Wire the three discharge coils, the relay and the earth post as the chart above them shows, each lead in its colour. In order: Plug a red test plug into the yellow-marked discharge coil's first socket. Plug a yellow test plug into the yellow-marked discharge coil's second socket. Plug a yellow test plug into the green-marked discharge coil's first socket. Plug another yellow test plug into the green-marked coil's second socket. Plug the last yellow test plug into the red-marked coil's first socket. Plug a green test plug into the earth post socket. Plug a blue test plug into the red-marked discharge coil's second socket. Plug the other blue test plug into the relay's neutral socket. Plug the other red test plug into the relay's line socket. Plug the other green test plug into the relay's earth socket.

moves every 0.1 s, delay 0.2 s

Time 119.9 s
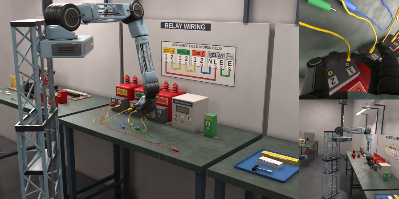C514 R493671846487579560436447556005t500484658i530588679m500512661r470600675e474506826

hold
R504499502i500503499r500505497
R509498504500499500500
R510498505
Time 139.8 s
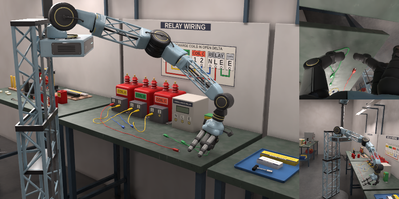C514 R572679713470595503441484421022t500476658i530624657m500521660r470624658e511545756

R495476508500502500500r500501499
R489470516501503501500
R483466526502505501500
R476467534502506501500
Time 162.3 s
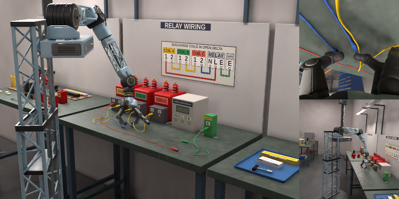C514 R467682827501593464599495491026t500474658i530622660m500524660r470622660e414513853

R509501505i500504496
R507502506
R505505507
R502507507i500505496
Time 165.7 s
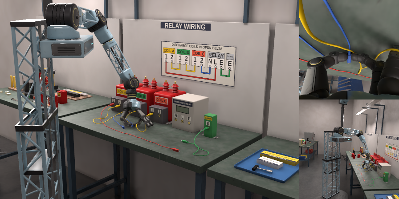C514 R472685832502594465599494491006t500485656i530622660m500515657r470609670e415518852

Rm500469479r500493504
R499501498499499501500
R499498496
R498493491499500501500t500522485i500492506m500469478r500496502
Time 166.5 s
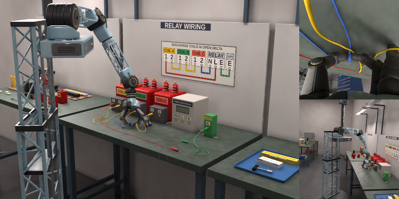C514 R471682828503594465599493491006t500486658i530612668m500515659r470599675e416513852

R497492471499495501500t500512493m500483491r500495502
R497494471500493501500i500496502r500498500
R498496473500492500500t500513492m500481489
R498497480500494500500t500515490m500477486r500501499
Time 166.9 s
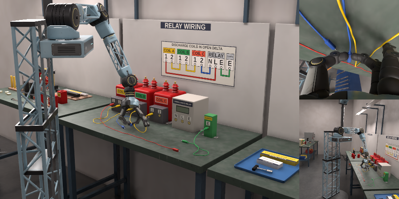C514 R470678817505593465600494497005t500486659i530604673m500515660r470592678e421507851

R498499486499496500500t500518488i500498501m500474483r500502499
R500499494t500516489i500497501m500476485r500501500
Rt500513492i500496502m500481489r500497501
Rt500512493i500497501m500483491r500498501
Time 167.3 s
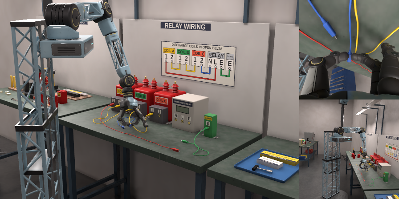C514 R469677810507594465600494504005t500486659i530601674m500515660r470593677e425504850

Ri500497501r500500499
Rr500502499
Ri500498501
R500499499
R500496499500499500500
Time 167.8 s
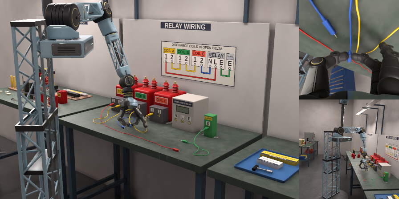C514 R470677810508593465600494505005t500487659i530595676m500515660r470593676e424505850

R501491499501497499500
R503484499501492497500
R504477498501487496500
R505474497500482495500
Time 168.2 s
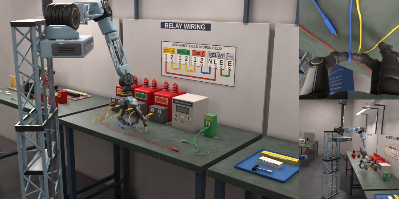C514 R470675810510594466599493508005t500487659i530594677m500515660r470594676e425503850

R508474496501478493500
R510479496502474492500t500512492i500500499m500482490r500501500
R511484497503473492500t500514490m500478487
R511489498504472492500t500517489m500475484
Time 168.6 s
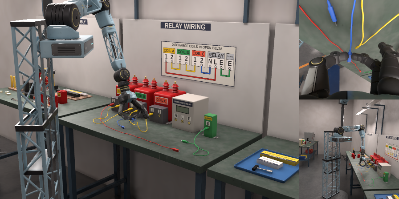C514 R474664809528592474591483539005t500487659i530594677m500515660r470594676e423490849

R511494500505472493500t500519487i500501500m500472481
R511497501505472493500t500521485m500469478
R512499502506473494500t500522483m500466475
R511500502507473494500m500466474
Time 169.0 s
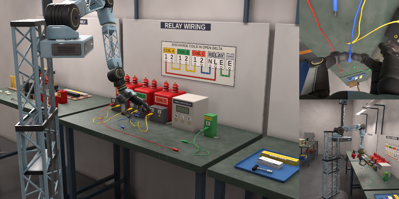C514 R479660809544590494566472569005t500487659i530595676m500515660r470595676e430489847

R512501503508472495500
R513501504508472496500
R513501505508472497500
R513501506508472498500e526526491
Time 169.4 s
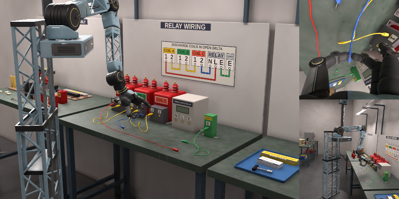C514 R483660812547586521533461586005t500487659i530595676m500515660r470595676e439496845

R514501507509472499500e526525491
R515500508509473499500e527526490
R515501508509473500500e526526488
R515501511509472501500e526524487
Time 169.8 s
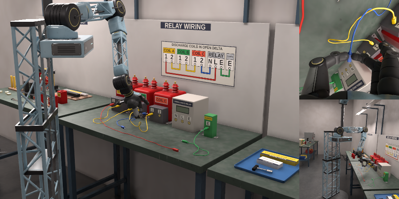C514 R488660816535581547498450587005t500487659i530595676m500515660r470595676e448505842

R515503512509471502500e526524486
R516505512508472503500e524527485
R516507513508472504500e521528486
R516510515507473504500e519529486
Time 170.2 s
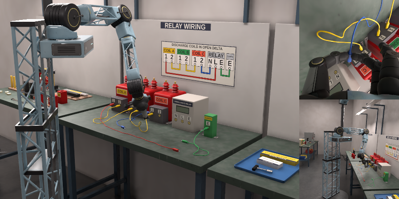C514 R492660821514575564470441575005t500487659i530595676m500515660r470595676e455512838

R517513516506476504500e517529486
R518515518505481504500e514527487
R517516518503486503500
R515515516502491501500t500521484i500499500m500468477r500499500
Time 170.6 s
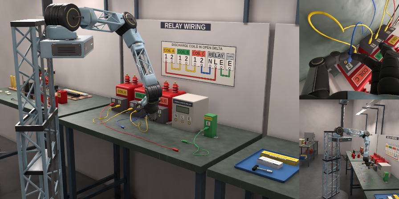C514 R498665828485569571450433555005t500487659i530595676m500515660r470595676e463523833

R513512513501496500500t500519486i500498501m500471480r500498501
R510509510500499500500t500520485i500499500m500469478r500499500
R506506506t500521484m500467477
Rt500518487i500498501m500472481r500498501
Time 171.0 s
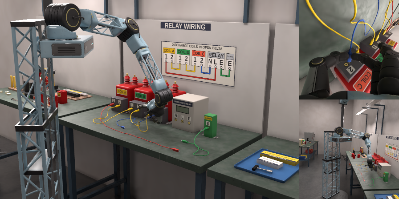C514 R504671834475566571446430547005t500487659i530593677m500515660r470593677e467532829

Rt500515489i500494502m500476485r500494502
R500499500t500512492i500495502m500481489r500495502
Ri500499500m500482490r500499500
Ri500503499r500503499
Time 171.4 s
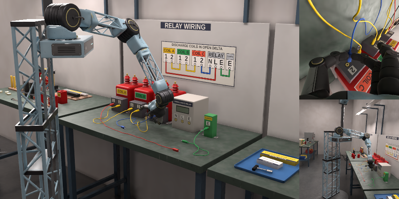C514 R505671835476567570446430547005t500487659i530590678m500515660r470589678e467532828

Ri500504498r500504499
hold
Ri500503499r500503499
hold
hold
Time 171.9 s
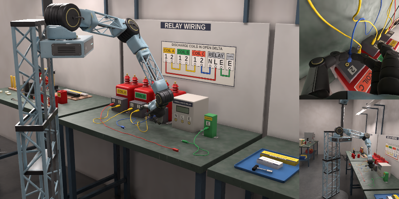C514 R505671835476567571446430547005t500487659i530593676m500515660r470593677e467532829

R504500500498497502500
R509501502496494504500
R511501503495493504500m500481489
R508500505495494504500m500482490
R505499506497496502500
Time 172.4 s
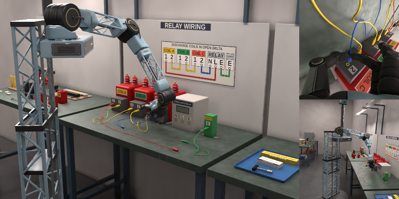C514 R506672835471568568446430547005t500487659i530594676m500515660r470594677e467533828

R503500507499498501500
R503502505t500511492
R503502504
R502501504
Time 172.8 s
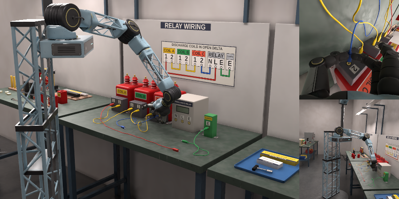C514 R508672838465569563446430547005t500487659i530594676m500515660r470594677e468534827

R502500504
R502500503t500512492m500482489
Rt500514490i500501500m500478486
R501500503t500516489m500475483
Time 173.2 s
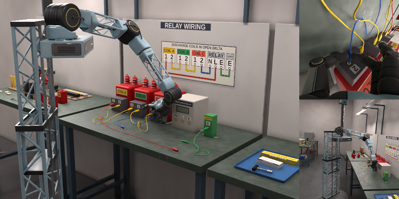C514 R509673839464569563446430547005t500487659i530594676m500515661r470594677e468534827

Rt500518487m500472480
Rt500521485m500468477
Rt500523483m500466473
R503499504i500499500
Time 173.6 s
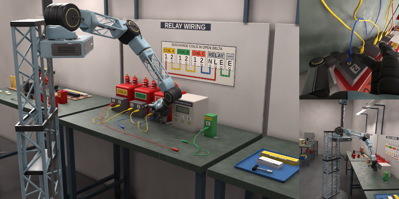C514 R509673839465569563446430547005t500487659i530595676m500515660r470594677e468534827

R504499505
hold
hold
R504498504
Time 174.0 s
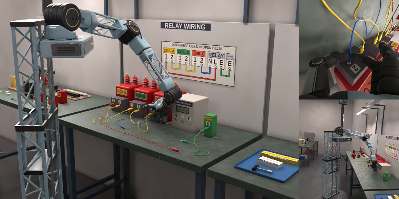C514 R510673840464569563446430547005t500487659i530594676m500516660r470594677e468534827

R505497504
hold
hold
R502499503
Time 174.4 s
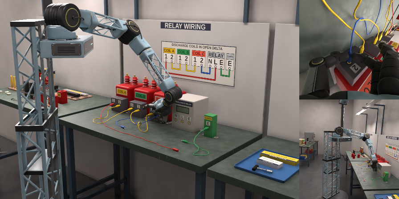C514 R511672840464569563446430547005t500487659i530594676m500515660r470594677e468534827

hold
hold
R503499503
R504499504
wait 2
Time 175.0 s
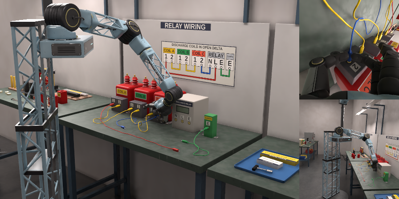C514 R511672840464569562446430547005t500487659i530594676m500515660r470594677e469534827

hold
Rt500512492m500480488
R504498503t500499500m500499500
Rm500501500
Rt500499500
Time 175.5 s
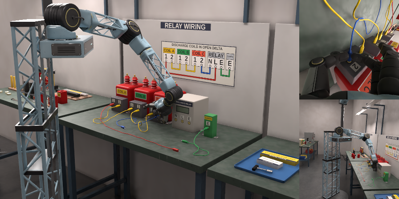C514 R511672840464569563446430547005t500487659i530594676m500515661r470594677e469534827

R498500498501501499500t500499500
R495500495502503498500t500498500m500502500
R491501493503505497500t500495500m500505500
R489501493504506496500m500504500
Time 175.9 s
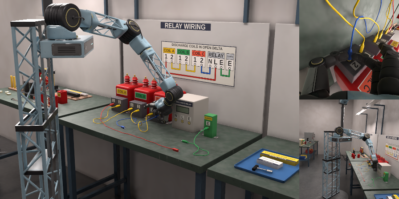C514 R511672840466569564446430547008t500486659i530594676m500517660r470594677e469533827

R489501495504506497500t500495500i500511494m500502500r500512494
R491501497503505497500i500517491m500499500r500519489
Rt500498499i500517491m500498499r500520488
R497500499i500515490r500518488
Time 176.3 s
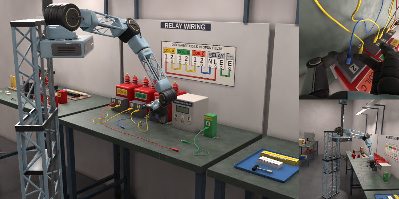C514 R507672838475567570446431548016t500481659i530603672m500520660r470604672e468532828

Ri500514490r500512491
Ri500511491m500499500r500507494
Rt500502500i500507494r500503497
R501500501t500505500m500495500
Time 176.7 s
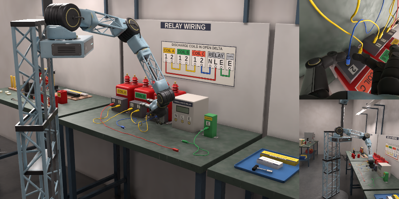C514 R507672838476567570446431548015t500480658i530622660m500518660r470620661e468531828

hold
Rt500504500m500495500
R500500500t500504500m500495500
Rm500495500
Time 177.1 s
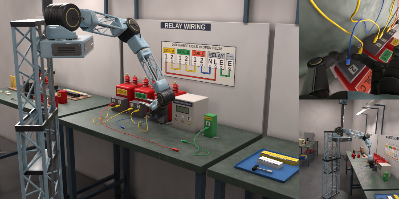C514 R507672838476567570446431548006t500484658i530625657m500514660r470621660e468532828

Rt500504500m500495500
R501500502t500502498i500499501m500495498
R503500504t500503498i500497503m500495497r500502498
R504499505t500503498i500495504m500494497r500501499
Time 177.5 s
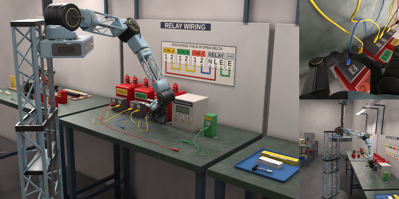C514 R507672838476567570446431548001t500486659i530624657m500510661r470621660e468532828

R505499506i500495504r500501499
R506499507i500496503r500501499
R506500507t500504498i500498502
R506499508i500498502m500494497
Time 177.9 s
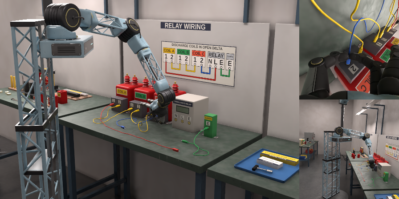C514 R508672839476567570446431548000t500486658i530619661m500510660r470619662e468532828

R507499510t500505498i500497502m500493496r500502498
R509499511m500492496r500502498
R501501501500500500500
R500499501t500506498i500499501m500490496r500503498
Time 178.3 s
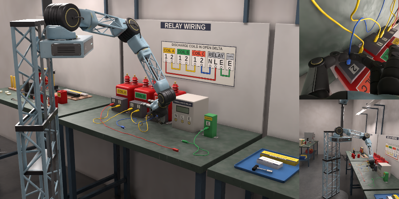C514 R508672839476567570447431548000t500487657i530616664m500510659r470616664e468532828

hold
Ri500498502m500489494r500502498
Rt500507496m500488493
Rt500508496i500498501r500499501
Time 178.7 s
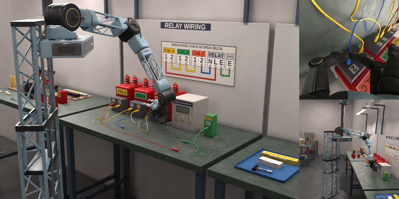C514 R508672839476567570447431549000t500487658i530615665m500510660r470618663e468531828

Rt500508495m500487492r500496503
R500499501501500499500t500509495i500498501m500486492r500496503
R499499500r500499501
Ri500498501m500485491r500499501
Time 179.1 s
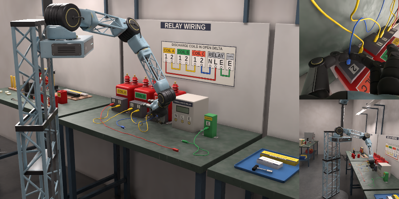C514 R508672839476567570447431548000t500487658i530612666m500510660r470615665e468531828

Rt500510494i500498501m500484490
R499500499t500511494i500498501m500483490r500501499
hold
Rt500512493i500499501m500482489r500501499
